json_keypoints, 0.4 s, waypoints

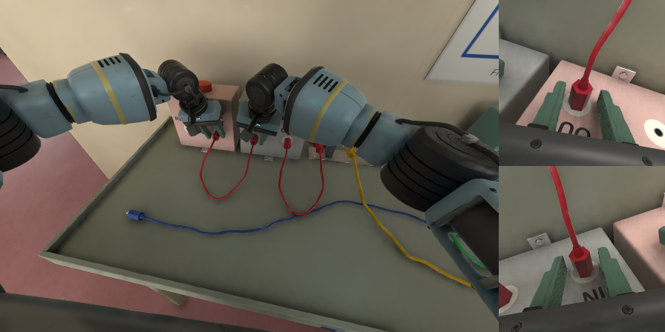R 648 47 85, 35 15 -93, 7 98 18, 39. L 658 174 85, 33 -20 -92, 8 98 -19, 39. Base. Head 6 45. Camera 178 9 440, 70 8 -71, 11 -99 0
{"right": {"points": [606.1, 29.2, 196.7, 645.6, 18.0, 80.1, 649.5, 76.1, 90.9]}, "left": {"points": [618.7, 198.8, 195.6, 660.6, 203.3, 79.4, 655.8, 145.4, 90.5]}, "base": [0.0, 0.0, 0.000], "head": [0.113, 0.791]}

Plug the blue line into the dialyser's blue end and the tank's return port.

{"right": {"points": [596.3, 17.7, 226.2, 636.9, 7.0, 110.0, 640.6, 65.0, 121.0]}, "left": {"points": [615.6, 195.4, 209.9, 657.0, 203.2, 93.7, 655.5, 145.0, 104.3]}, "base": [0.6, 0.0, -0.001], "head": [0.112, 0.789]}
